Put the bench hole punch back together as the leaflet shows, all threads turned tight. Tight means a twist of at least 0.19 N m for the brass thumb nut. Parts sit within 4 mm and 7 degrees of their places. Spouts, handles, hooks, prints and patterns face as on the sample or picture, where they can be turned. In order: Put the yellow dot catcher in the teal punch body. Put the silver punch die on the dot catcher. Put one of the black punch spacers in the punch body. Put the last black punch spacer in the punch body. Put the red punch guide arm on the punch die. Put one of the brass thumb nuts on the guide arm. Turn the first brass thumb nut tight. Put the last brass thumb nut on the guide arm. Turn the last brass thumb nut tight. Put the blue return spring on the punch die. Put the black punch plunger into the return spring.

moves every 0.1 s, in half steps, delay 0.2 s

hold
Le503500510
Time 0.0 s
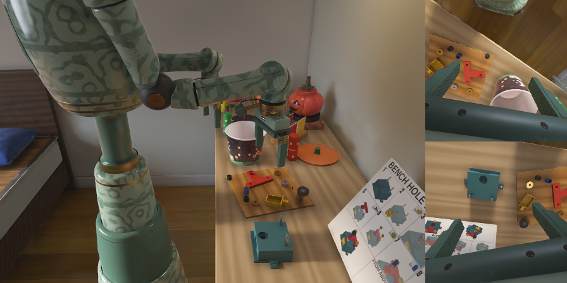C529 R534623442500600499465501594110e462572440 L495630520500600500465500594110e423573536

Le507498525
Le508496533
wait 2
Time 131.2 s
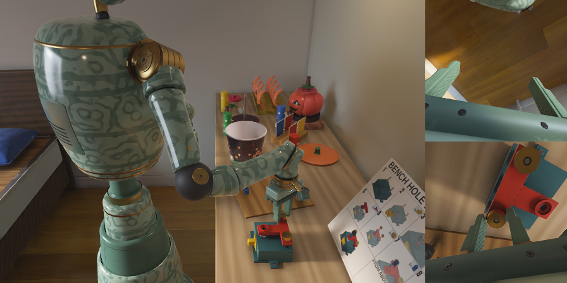C529 R547678441500600499420500440034e484616405 L465692562500600500428500569110e393637551

R498500500500390500500
R500500500502402500500
R500500500500422500488e507490493
R500498500500454500500
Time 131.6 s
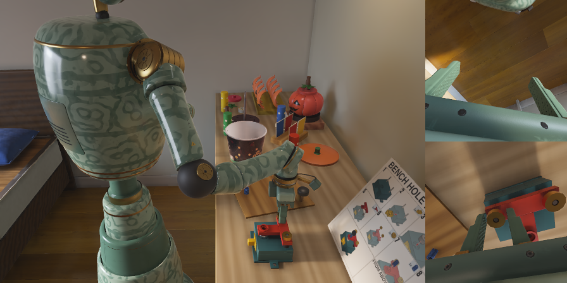C529 R547678441500600499499499400034e486612403 L465692562500600500428500569110e393636551

hold
hold
hold
hold
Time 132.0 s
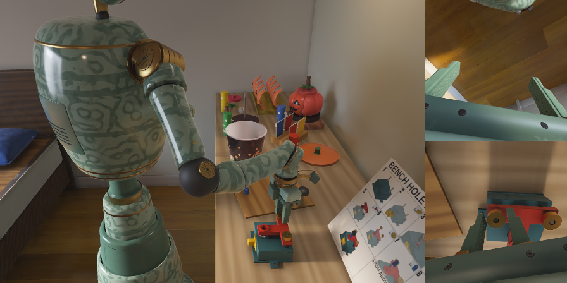C529 R547677441500600499527499404034e487611402 L465692562500600500428500569110e393636551

hold
hold
R498500500500500500495
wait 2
R500500500500532500500
R500500500500566500500e493512507
R500500500500592500500
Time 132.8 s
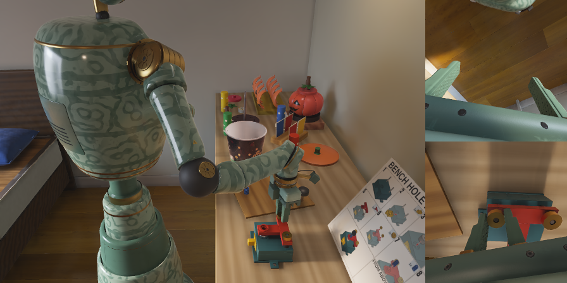C529 R547677441500600500527500404025e487611402 L465692562500600500428500569110e393636551

R500500500500604500500e488518513
R500500500500612500500
R500500500500614500500e488518515
R500500500500612500500
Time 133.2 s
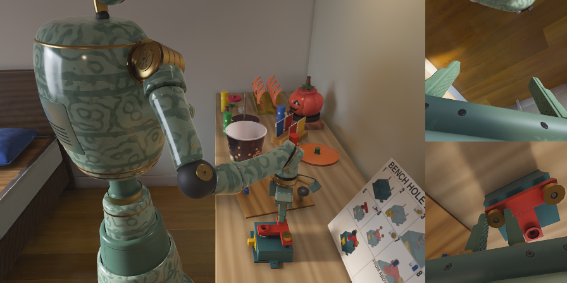C529 R547677441500600500467500406025e485613403 L465692562500600500428500569110e393636551

R500500500500612500500e490520517
R500500500500612500500
R500500500500612500500e489522521
R500500500500610500500
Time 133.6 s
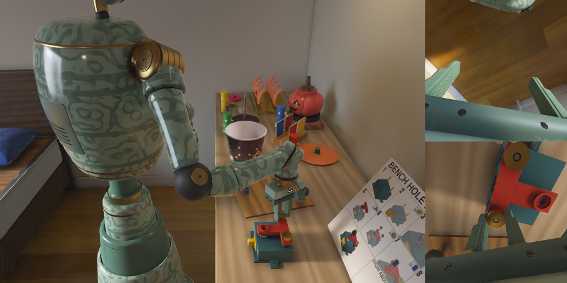C529 R547677441500600500412500452025e483617406 L465692562500600500428500569110e393636551

R502500500500612500500e491522525
R502500500500614500500
R502500500500614500500e491522529
R502500500500612500500
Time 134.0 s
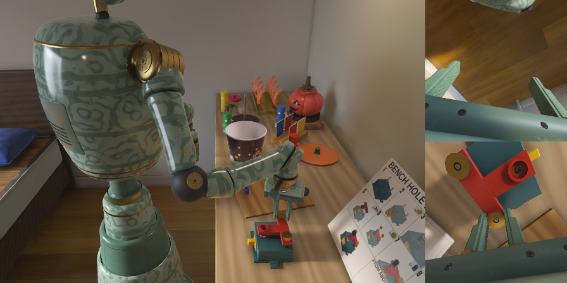C529 R547677441501600500409501542025e481621411 L465692562500600500428500569110e393636551

R502500500500612500500
R502500500500612500500e492524535
R502500500500612500500
R502500500500612500500
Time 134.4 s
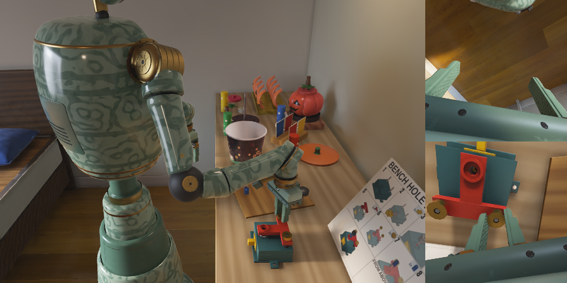C529 R547677441501600499470501595025e478626416 L465692562500600500428500569110e393636551

R502500500500610500500e492524547
R502500498500600500500
R502500498500582500500
R502500498500562500500
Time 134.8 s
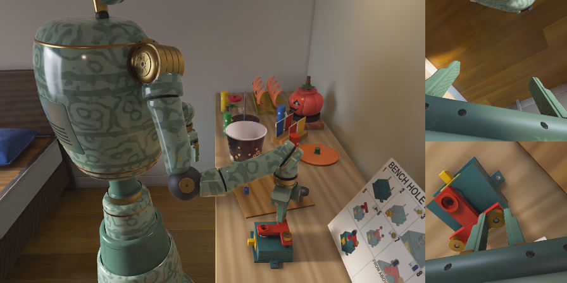C529 R547677441500600499550501587025e476631425 L465692562500600500428500569110e393636551

R500500500500542500500
R500500500500522500500
R500500500500510500500
hold
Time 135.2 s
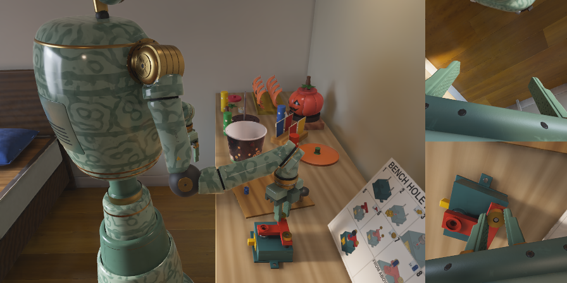C529 R547677441500600499583500555025e476634432 L465692562500600500428500569110e393636551

hold
R500500500500504500510
R500500500500504500509
hold
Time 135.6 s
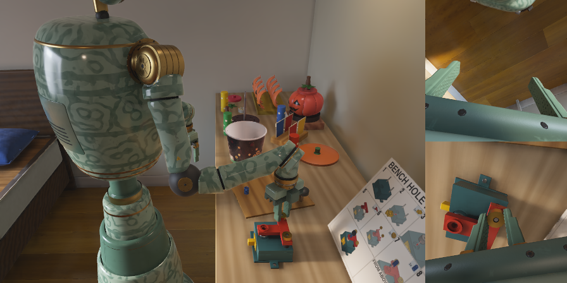C529 R547677441500600499585500553025e476634432 L465692562500600500428500569110e393636551

hold
R500494500
R500480500
R500470502500500500496
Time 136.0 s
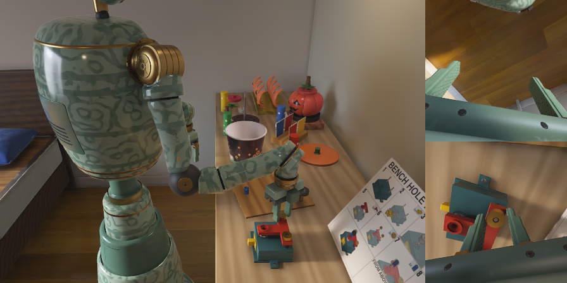C529 R547677441500600499586500551034e476634432 L465692562500600500428500569110e393636551

R497468506
R489476523500496500500
R478488552500494500500
R466498583500492500500
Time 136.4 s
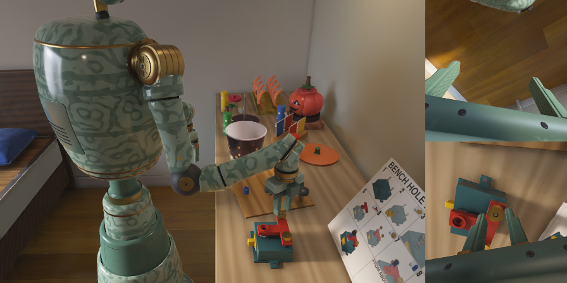C529 R547671442500600499586500551030e477634433 L465692562500600500428500569110e393636551

R458500604500490500500
R454500615500488500500
R452500619500488500500
R452510619500490500500
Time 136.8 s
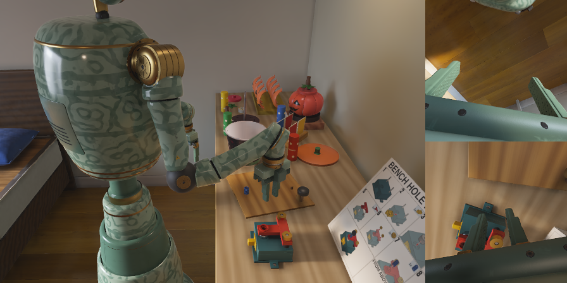C529 R540671457501600499583500556030e473636440 L465692562500600500428500569110e393636551

R452528617500490500500
R458544604502490500500
R466554581502492500500
R478550550502494500500
